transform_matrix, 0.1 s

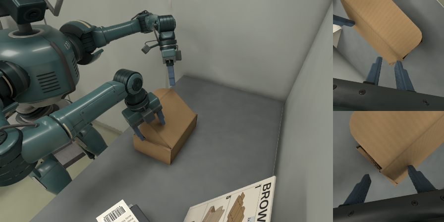R 478 -25 131, 20 25 -95, 54 78 32, 78. L 481 175 209, 27 -30 -91, -27 89 -38, 28. Base. Camera 687 -493 596, -26 75 -60, 94 34 3
right matrix: -0.821 0.536 0.197 0.478 0.571 0.782 0.251 -0.025 -0.020 0.318 -0.948 0.131; gripper: 0.078
left matrix: -0.924 -0.268 0.273 0.481 -0.347 0.887 -0.304 0.175 -0.160 -0.376 -0.913 0.209; gripper: 0.028
base: 0.000 0.000 0.000

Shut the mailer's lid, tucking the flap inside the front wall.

right matrix: -0.822 0.536 0.193 0.478 0.570 0.785 0.245 -0.026 -0.020 0.311 -0.950 0.130
left matrix: -0.932 -0.132 0.339 0.442 -0.247 0.914 -0.323 0.154 -0.267 -0.384 -0.884 0.207; gripper: 0.000
